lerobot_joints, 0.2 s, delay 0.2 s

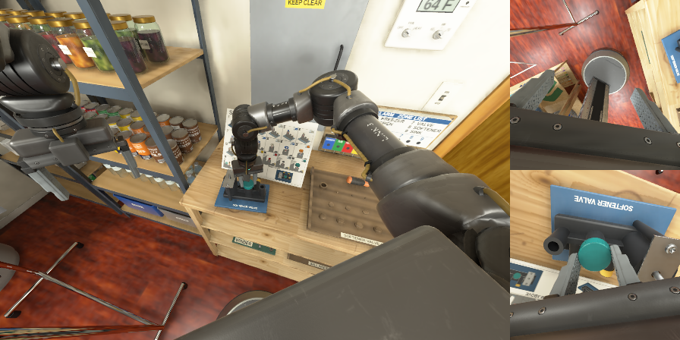R joints 94 17 -112 91 -69 4 -10, 543 -149 949, 0 0 -100, 11 99 0, 44. L joints 150 13 -139 115 -47 47 -166, 437 196 1232, -10 11 -99, 25 -96 -13, 110. Torso joints 814. Head -20 48. Camera 126 -27 1508, 63 -23 -74, -34 -94 0
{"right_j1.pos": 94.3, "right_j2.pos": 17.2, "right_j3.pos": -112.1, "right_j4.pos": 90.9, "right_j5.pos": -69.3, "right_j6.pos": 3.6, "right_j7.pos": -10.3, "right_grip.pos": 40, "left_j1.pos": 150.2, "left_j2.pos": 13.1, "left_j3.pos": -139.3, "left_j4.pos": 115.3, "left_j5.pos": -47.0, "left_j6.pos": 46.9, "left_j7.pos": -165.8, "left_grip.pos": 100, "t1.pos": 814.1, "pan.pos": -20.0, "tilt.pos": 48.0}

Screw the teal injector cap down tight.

{"right_j1.pos": 91.6, "right_j2.pos": 17.6, "right_j3.pos": -110.3, "right_j4.pos": 90.1, "right_j5.pos": -70.0, "right_j6.pos": 1.1, "right_j7.pos": 40.5, "right_grip.pos": 34, "left_j1.pos": 148.6, "left_j2.pos": 13.3, "left_j3.pos": -139.2, "left_j4.pos": 116.6, "left_j5.pos": -46.3, "left_j6.pos": 44.4, "left_j7.pos": -164.5, "left_grip.pos": 100, "t1.pos": 829.4, "pan.pos": -20.0, "tilt.pos": 48.0}
